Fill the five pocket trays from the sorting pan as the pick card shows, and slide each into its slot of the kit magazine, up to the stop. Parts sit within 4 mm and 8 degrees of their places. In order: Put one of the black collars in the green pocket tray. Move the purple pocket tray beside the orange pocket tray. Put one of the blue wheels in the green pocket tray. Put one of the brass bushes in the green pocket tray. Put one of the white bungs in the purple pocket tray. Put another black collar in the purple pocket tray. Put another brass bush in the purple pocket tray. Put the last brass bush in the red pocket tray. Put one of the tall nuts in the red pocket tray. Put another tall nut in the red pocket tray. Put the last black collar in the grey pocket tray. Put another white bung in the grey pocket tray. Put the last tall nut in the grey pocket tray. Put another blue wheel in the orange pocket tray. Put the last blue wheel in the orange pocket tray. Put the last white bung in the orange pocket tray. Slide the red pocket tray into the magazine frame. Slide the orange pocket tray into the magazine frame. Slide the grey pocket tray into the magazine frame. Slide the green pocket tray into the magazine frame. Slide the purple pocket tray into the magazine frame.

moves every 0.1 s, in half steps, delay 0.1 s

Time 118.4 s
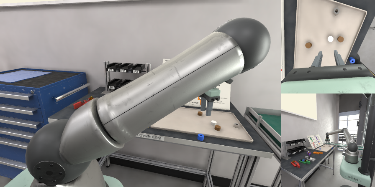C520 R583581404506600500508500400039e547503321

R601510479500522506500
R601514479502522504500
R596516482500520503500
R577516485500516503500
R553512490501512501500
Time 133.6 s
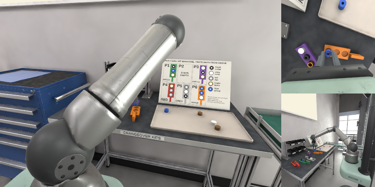C520 R497585441517598503519500402022e521496361

R501530499
R501528499
R499518499
R500510500
R500504500500500500514
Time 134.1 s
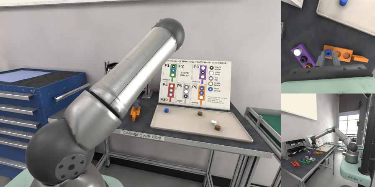C520 R497590441517598503520500402022e521498363

R500500500500500500513
hold
hold
R500498500
R503480500
R510460498
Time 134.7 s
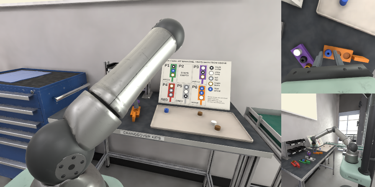C520 R497590441517598503520500402035e521498363

R534456493499494504500e520490470
R562464489497488509500e538500459
R583480484496486510500e547510456
R587496483496484510509e548520460
R591508484498484511500e548526463
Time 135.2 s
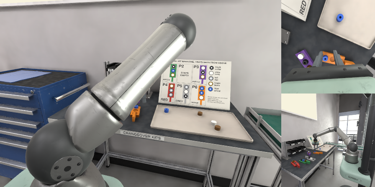C520 R509581438512599503527500404035e528496354

R590510486498486511500e544530467
R586514484497486509500e539534473
R583516484496486507500e535536478
R566514488497488506500
R544512491499492504500
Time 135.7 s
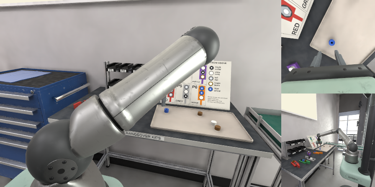C520 R533584434502600501540500408044e539505346

R521506495499496501500
hold
hold
R500500500
R501504501
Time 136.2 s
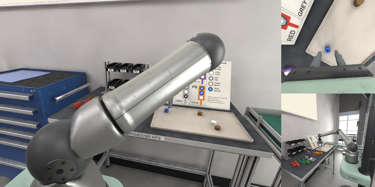C520 R539586433500600500544500410044e542508344

R500522503
R499538504
R499534504
R499522501
R500510500
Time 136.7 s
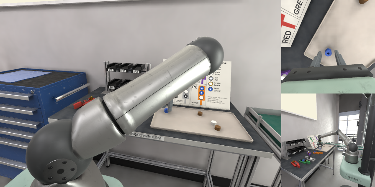C520 R539592434500600500544500410044e542510346

R500504500
hold
R500500500500500500460
R500500500500500500460
R500500500500500500474
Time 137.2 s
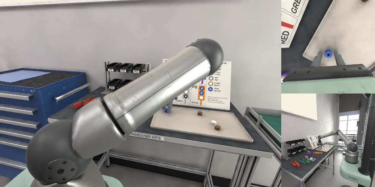C520 R539593434500600500544500410026e542511346

hold
R499486499
R496464499500498500500
R484450499500494500500e494482495
R470450500500488500500
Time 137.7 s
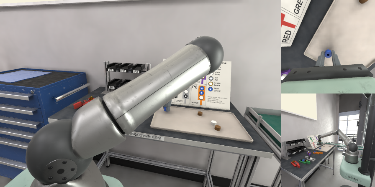C520 R539589433500600500544500410023e542509346

R470462500500486500500
R484482499
hold
hold
R500500500
